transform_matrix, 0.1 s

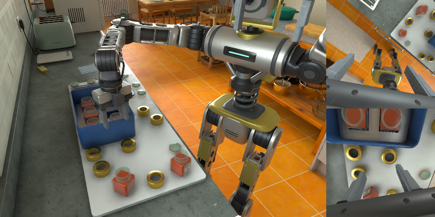R 500 -208 148, 0 0 -100, -99 15 1, 64. L 369 163 480, 0 0 -100, 0 -100 0, 110. Base. Camera 878 343 615, -62 -56 -54, -67 74 -1
right matrix: -0.153 -0.988 -0.005 0.500 -0.988 0.153 0.002 -0.208 -0.001 0.005 -1.000 0.148; gripper: 0.064
left matrix: 1.000 0.002 0.001 0.369 0.002 -1.000 0.000 0.163 0.001 0.000 -1.000 0.480; gripper: 0.110
base: 0.000 0.000 0.000

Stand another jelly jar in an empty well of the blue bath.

right matrix: -0.045 -0.999 -0.002 0.529 -0.999 0.045 0.003 -0.167 -0.003 0.002 -1.000 0.139
left matrix: 1.000 0.002 0.001 0.369 0.002 -1.000 -0.001 0.163 0.001 0.001 -1.000 0.480
